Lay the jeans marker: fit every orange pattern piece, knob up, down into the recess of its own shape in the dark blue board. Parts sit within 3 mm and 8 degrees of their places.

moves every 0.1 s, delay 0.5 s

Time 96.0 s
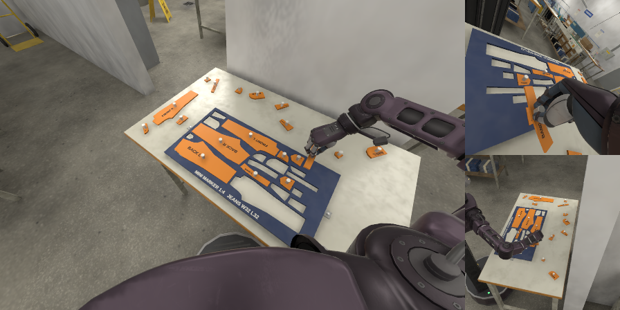C558 R566615326500600500403500476005t512529605i521547606m505547605r492534552l483533547e611556273

R464504495500461500500
R463511495500461500500e451480542
R465518495500463500500e446484539
R468524495500466500500e449495531
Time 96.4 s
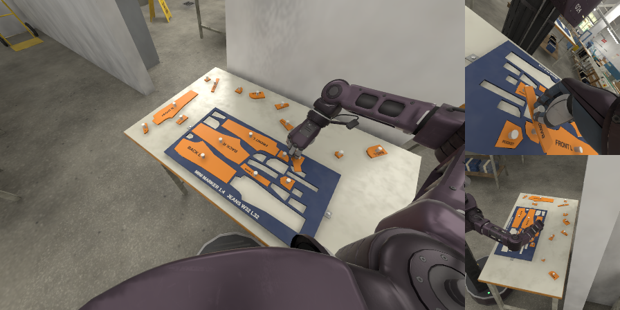C558 R551615325500600500429500429005t512529605i521547606m505547605r492534552l483533547e602555289

R476522495500474500500e460500521
R486515496500485500500e474500512
R494507498500493500500
hold
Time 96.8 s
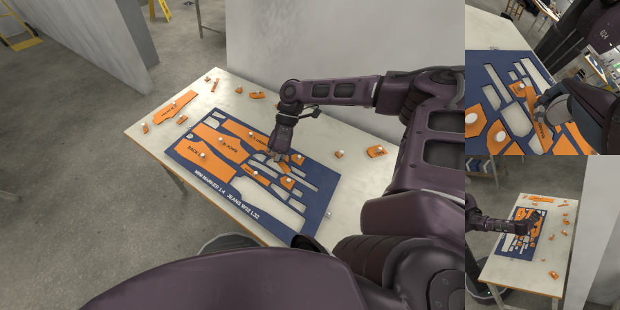C558 R536618323500600500478500403005t512529605i521547606m505547605r492534552l483533547e586546307

hold
R499499499
hold
hold
